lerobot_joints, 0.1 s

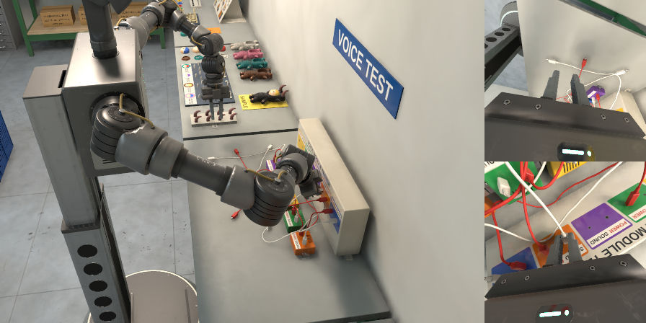R joints 69 28 -90 88 -39 -33 140, 648 -107 135, 55 29 -78, 4 93 37, 12. L joints 94 71 -120 114 -53 7 43, 388 390 154, -1 -34 -94, 100 4 -3, 24. Torso joints 844. Base. Camera 182 -1137 1086, 16 78 -60, 98 -20 0
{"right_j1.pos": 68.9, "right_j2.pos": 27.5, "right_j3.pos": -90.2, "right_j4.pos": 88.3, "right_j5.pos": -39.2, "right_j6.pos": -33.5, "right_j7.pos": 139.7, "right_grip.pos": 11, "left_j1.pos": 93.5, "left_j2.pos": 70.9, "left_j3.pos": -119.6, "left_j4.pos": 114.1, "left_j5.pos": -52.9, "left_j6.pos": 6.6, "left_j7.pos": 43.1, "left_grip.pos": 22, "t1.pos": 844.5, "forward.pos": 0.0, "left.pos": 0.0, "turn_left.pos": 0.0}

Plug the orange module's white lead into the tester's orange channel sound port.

{"right_j1.pos": 69.3, "right_j2.pos": 26.2, "right_j3.pos": -90.9, "right_j4.pos": 83.7, "right_j5.pos": -36.8, "right_j6.pos": -31.3, "right_j7.pos": 137.5, "right_grip.pos": 0, "left_j1.pos": 93.1, "left_j2.pos": 69.9, "left_j3.pos": -119.7, "left_j4.pos": 112.7, "left_j5.pos": -52.6, "left_j6.pos": 7.2, "left_j7.pos": 42.9, "left_grip.pos": 22, "t1.pos": 845.0, "forward.pos": -0.2, "left.pos": 0.0, "turn_left.pos": 0.0}
